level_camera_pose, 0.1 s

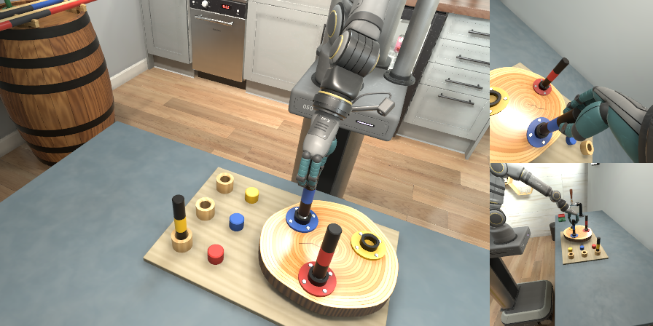R 144 404 446, 3 100 0, -58 1 -81, 14, tips 12 26 104, 20 52 105, 6 53 105. Base. Camera 577, 4 64 76, 100 -6 0
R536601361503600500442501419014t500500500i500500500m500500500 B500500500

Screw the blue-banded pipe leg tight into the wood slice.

R536601361500600500407500462000t502512496i499493498m500492497
